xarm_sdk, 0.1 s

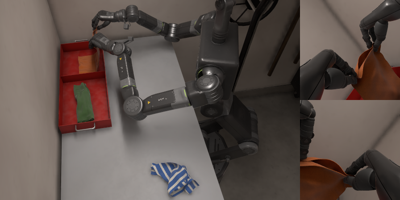R 654 -206 221, 65 14 -75, 73 16 66, 0, tips 16 41 125, 23 53 126, 8 52 126, -12 47 122, -28 49 109. L 620 -87 211, 59 -30 -75, -66 35 -66, 0, tips 16 -40 126, 22 -52 126, 4 -46 125, -13 -47 122, -28 -49 110. Base. Camera 135 1026 1234, 10 -61 -79, -99 -17 0
right.set_servo_cartesian([654.3, -205.6, 220.7, 138.7, 0.1, 102.3])
right.set_gripper_position(0)
right.move_thumb(15.8, 41.4, 125.1)
right.move_index(22.8, 52.7, 126.4)
right.move_middle(8.3, 52.1, 126.3)
right.move_ring(-12.4, 47.3, 121.7)
right.move_little(-27.9, 48.7, 109.1)
left.set_servo_cartesian([619.9, -86.8, 210.8, -138.6, 0.1, -117.5])
left.set_gripper_position(0)
left.move_thumb(16.0, -39.5, 126.2)
left.move_index(22.3, -52.2, 126.3)
left.move_middle(3.8, -46.5, 125.3)
left.move_ring(-12.5, -46.8, 121.8)
left.move_little(-28.1, -49.2, 109.6)
base.move(0.0, 0.0, 0.0)

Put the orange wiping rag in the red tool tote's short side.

right.set_servo_cartesian([639.6, -211.7, 197.9, 140.7, -0.1, 101.3])
right.set_gripper_position(5)
right.move_thumb(20.8, 84.3, 99.6)
right.move_index(17.8, 26.0, 113.1)
right.move_middle(4.6, 38.4, 118.8)
right.move_ring(-12.4, 48.0, 121.7)
right.move_little(-27.7, 49.4, 109.1)
left.set_servo_cartesian([605.1, -92.6, 189.1, -140.5, 0.0, -118.5])
left.move_thumb(21.4, -87.3, 99.7)
left.move_index(18.2, -25.0, 112.5)
left.move_middle(5.0, -34.9, 118.9)
left.move_little(-28.0, -49.2, 109.6)
base.move(0.0, 0.2, 0.0)
